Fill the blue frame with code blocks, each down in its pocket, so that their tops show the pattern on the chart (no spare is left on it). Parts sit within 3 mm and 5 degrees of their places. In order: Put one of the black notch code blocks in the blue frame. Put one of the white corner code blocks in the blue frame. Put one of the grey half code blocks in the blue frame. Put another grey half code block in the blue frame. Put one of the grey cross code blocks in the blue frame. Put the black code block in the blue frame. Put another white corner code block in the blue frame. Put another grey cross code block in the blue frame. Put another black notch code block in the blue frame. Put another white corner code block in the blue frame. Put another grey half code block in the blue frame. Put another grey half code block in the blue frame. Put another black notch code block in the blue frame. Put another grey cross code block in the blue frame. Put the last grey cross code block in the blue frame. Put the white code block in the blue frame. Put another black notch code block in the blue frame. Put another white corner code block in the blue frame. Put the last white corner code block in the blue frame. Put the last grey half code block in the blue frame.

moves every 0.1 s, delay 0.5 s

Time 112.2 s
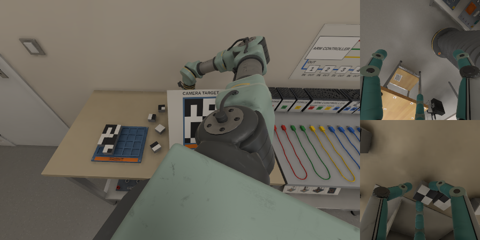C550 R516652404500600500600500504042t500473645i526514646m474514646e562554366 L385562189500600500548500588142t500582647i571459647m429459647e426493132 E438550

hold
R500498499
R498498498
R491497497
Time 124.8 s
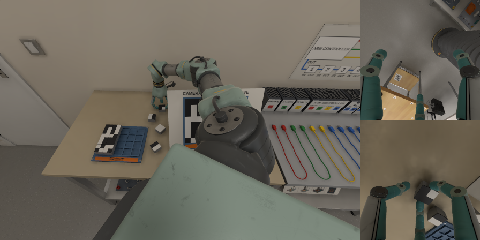C550 R477656414500600500506500400046t500469646i527515646m473515646e527573370 L385562189500600500548500588142t500582647i571459647m429459647e426493132 E438550

R501468498m506498498
R501477498
hold
hold
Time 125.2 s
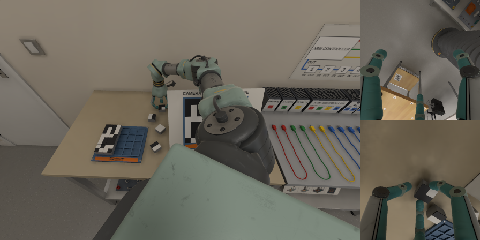C550 R477654414500600500506500400043t500472646i527515647m474514646e528572370 L385562189500600500548500588142t500582647i571459647m429459647e426493132 E438550

hold
hold
hold
hold
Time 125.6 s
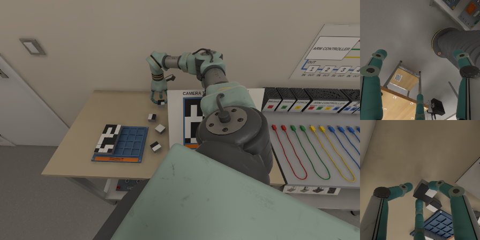C550 R477644414500600500506500400040t500474646i526513646m474512646e531567371 L385562189500600500548500588142t500582647i571459647m429459647e426493132 E438550

hold
hold
R498496496500496500500
R496494493500490500500
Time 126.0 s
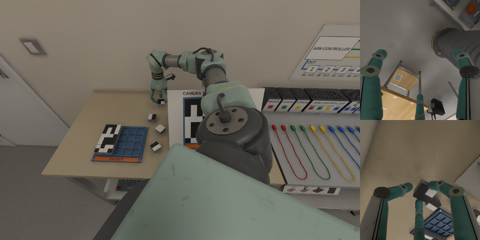C550 R477644414500600500506500400040t500474646i526513646m474512646e531566371 L385562189500600500548500588142t500582647i571459647m429459647e426493132 E438550

R492493488500483500500
R490493484500478500500
R487493479500472500500
R484492476500467500500
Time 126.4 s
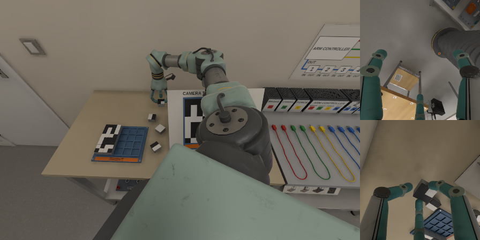C550 R477644414500600500506500400040t500474646i526513646m474512646e531566371 L385562189500600500548500588142t500582647i571459647m429459647e426493132 E438550

R482492474500462500500
R480492472500459500500
R480494471500457500500
R479493470500456501500
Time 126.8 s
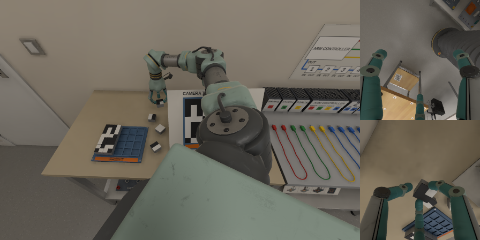C550 R475642411500600500523500403040t500474646i526513646m474512646e531566372 L385562189500600500548500588142t500582647i571459647m429459647e426493132 E438550

R479495470500456500500
R479495471500457500500
R479496471500457500500
R479497471500457500500
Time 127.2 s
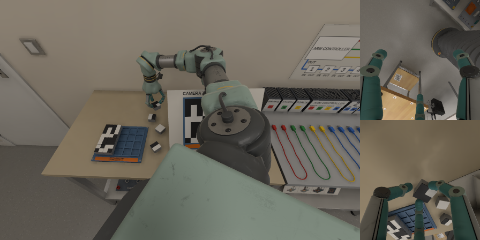C550 R469640403500600500562500421040t500474646i526513646m474512646e530564372 L385562189500600500548500588142t500582647i571459647m429459647e426493132 E438550

R479497470500457500500
R480498470500457500500
R480499470500457501500
R480500471500456502500
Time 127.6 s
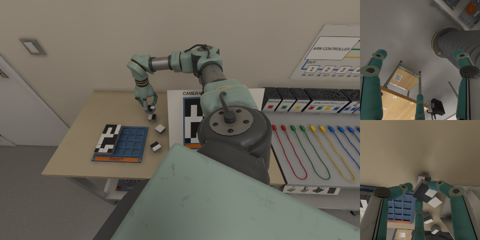C550 R461639393500600500593500464040t500474646i526513646m474512646e527563372 L385562189500600500548500588142t500582647i571459647m429459647e426493132 E438550

R480501471501456505500
R480501471503456508500
R481502471504457510500
R481503471505458511500
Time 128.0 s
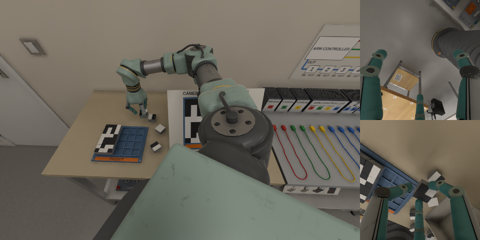C550 R453638383500600501599500515040t500474646i526513646m474512646e522563372 L385562189500600500548500588142t500582647i571459647m429459647e426493132 E438550

R482503473506460510500
R484503475506464510500
R486503478506469508500
R488503482506474507500
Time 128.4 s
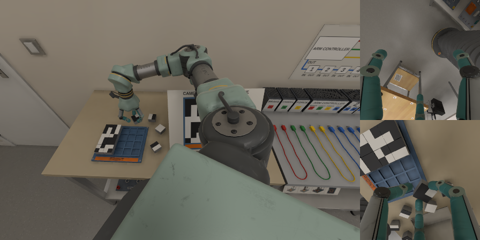C550 R446639373495600501577503563040t500474646i526513646m474512646e518563372 L385562189500600500548500588142t500582647i571459647m429459647e426493132 E438550

R491503486505479505500
R494502489504484504500
R496500492503489503500
R497499494502493502500
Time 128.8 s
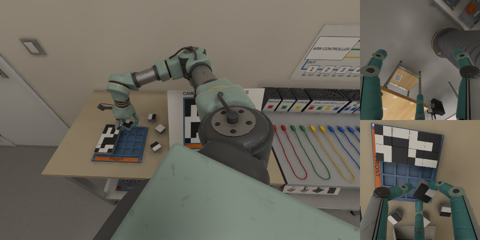C550 R439640364482598502538505592040t500474646i526513646m474512646e517565372 L385562189500600500548500588142t500582647i571459647m429459647e426493132 E438550

R499499497502496502500
R500499498501498501500
hold
hold
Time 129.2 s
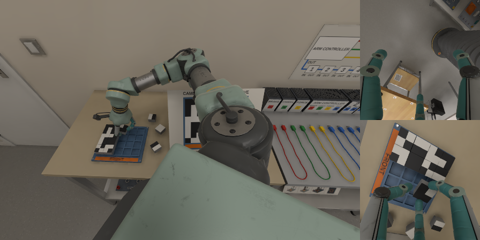C550 R435642359475597503510500599040t500474646i526513646m474512646e516566371 L385562189500600500548500588142t500582647i571459647m429459647e426493132 E438550

hold
hold
hold
R501499500
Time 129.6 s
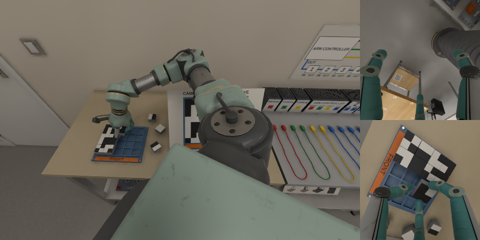C550 R434642357472596503504498600040t500474646i526513646m474512646e516566371 L385562189500600500548500588142t500582647i571459647m429459647e426493132 E438550

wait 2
R501498500
R501501500
R501507500
R501513500
R501516499
R500515499
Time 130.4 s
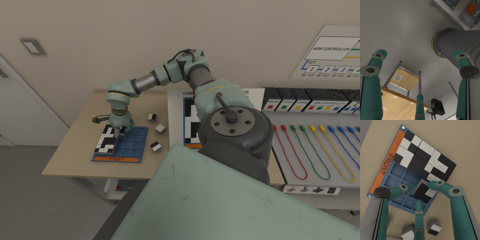C550 R434642357473596503504498600040t500474646i526513646m474512646e516566371 L385562189500600500548500588142t500582647i571459647m429459647e426493132 E438550

R500513499
R500510500
R500508500
R500505500500500500500
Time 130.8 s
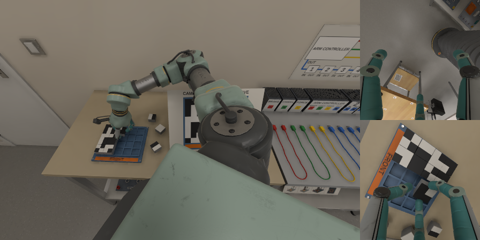C550 R434644358473596503504498600040t500474646i526513646m474512646e516567371 L385562189500600500548500588142t500582647i571459647m429459647e426493132 E438550

R501504499
R502503499
R502502499
Rm505500499
